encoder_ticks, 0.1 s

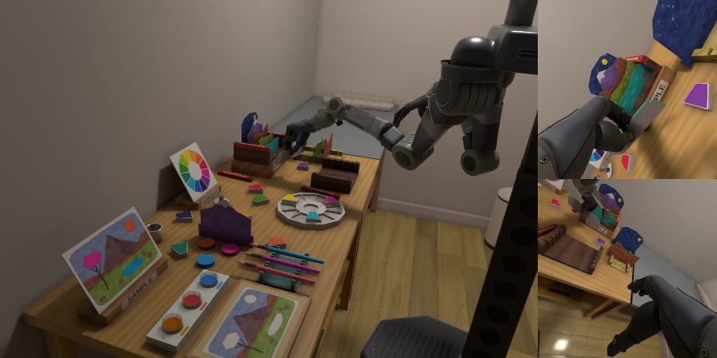R joints 97 8 -62 142 28 -110 -14, 317 -288 191, 0 0 -100, 100 0 0, 96, tips 15 -12 123, 21 106 124, 4 106 125, -13 107 122, -28 104 102. L joints -48 47 37 60 -57 -57 12, 647 28 111, 19 37 -91, -98 9 -16, 0, tips 15 -40 124, 23 -54 125, 6 -53 126, -10 -42 56, -22 -41 51. Torso joints 619. Base. Camera -83 1232 621, 51 -76 -41, -82 -58 4
3151,2143,1341,3662,2371,796,1885,96,15,-12,123,21,106,124,4,106,125,-13,107,122,-28,104,102,1505,2579,2469,2728,1394,1396,2182,0,15,-40,124,23,-54,125,6,-53,126,-10,-42,56,-22,-41,51,619,0,0,2048

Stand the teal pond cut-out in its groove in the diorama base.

3151,2143,1341,3662,2371,797,1884,96,15,-12,123,21,106,124,4,106,125,-13,107,122,-28,104,102,1486,2532,2476,2814,1514,1418,2024,0,16,-53,120,22,-49,123,6,-48,122,-11,-42,56,-21,-41,51,619,0,0,2048
